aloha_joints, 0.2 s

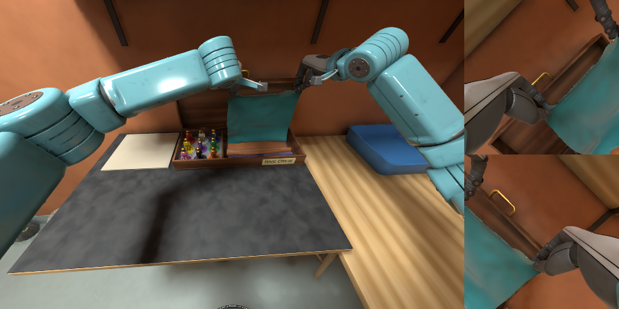R joints 83 42 -44 96 43 -68 32, 689 -244 243, 48 7 -88, 87 13 48, 0, tips 15 42 124, 21 49 125, 4 50 125. L joints 107 7 -80 79 33 -72 68, 686 -37 233, 48 -6 -88, -87 11 -48, 0, tips 15 -39 124, 20 -51 125, 5 -50 123. Torso joints 228. Base. Head -3 43. Camera 185 -4 427, 73 -4 -68, -5 -100 0
[1.862, 0.131, -1.401, 1.371, 0.581, -1.261, 1.191, 0.00, 0.015, -0.039, 0.124, 0.020, -0.051, 0.125, 0.005, -0.050, 0.123, 1.454, 0.741, -0.764, 1.678, 0.744, -1.181, 0.551, 0.00, 0.015, 0.042, 0.124, 0.021, 0.049, 0.125, 0.004, 0.050, 0.125, 0.228, 0.000, 0.000, 0.000, -0.051, 0.750]

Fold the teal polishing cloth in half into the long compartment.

[1.838, 0.142, -1.403, 1.420, 0.580, -1.292, 1.212, 0.00, 0.017, -0.053, 0.118, 0.020, -0.040, 0.121, 0.005, -0.050, 0.123, 1.418, 0.767, -0.762, 1.728, 0.747, -1.198, 0.574, 0.00, 0.017, 0.059, 0.118, 0.020, 0.038, 0.121, 0.005, 0.045, 0.123, 0.228, 0.000, 0.000, 0.000, -0.051, 0.747]
